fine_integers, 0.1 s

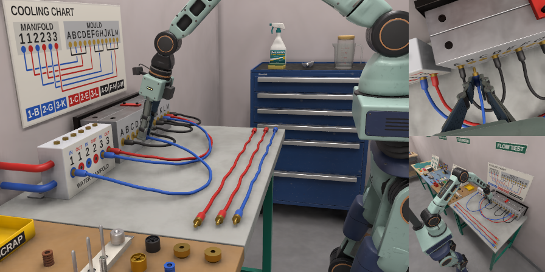R 692 26 83, 34 -2 -94, -3 -100 1, 16. Base. Camera 185 1081 398, 28 -92 -28, -96 -28 -3
69235,2620,8329,30784,-366,5352,1575,0,0,0

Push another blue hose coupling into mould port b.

69682,2624,7529,30870,-88,5478,16,-5,-4,-1
